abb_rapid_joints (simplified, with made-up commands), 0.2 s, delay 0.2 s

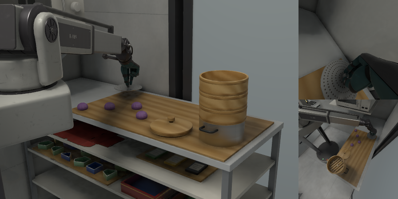R joints -39 78 300 -4 -41 7, 722 563 75, 0 0 -100, 82 57 0, 7, tips 16 38 121, 23 62 123, 6 58 123, -8 28 68, -16 30 59. Torso joints 696. Base. Camera -195 -826 523, 57 76 -31, 79 -61 -2
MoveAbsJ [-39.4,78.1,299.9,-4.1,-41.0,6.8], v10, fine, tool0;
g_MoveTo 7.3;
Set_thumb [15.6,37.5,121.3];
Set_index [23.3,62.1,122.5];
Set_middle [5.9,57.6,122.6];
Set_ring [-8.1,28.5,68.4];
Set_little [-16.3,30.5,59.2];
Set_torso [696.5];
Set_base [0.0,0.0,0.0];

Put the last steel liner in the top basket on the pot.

MoveAbsJ [-39.4,78.9,296.0,-3.9,-41.8,6.6], v80, fine, tool0;
g_MoveTo 0.0;
Set_thumb [15.7,46.2,118.2];
Set_index [22.7,55.9,121.4];
Set_middle [5.8,52.9,120.7];
Set_ring [-8.1,28.5,64.0];
Set_little [-16.1,30.5,58.2];
Set_base [0.0,0.1,0.0];
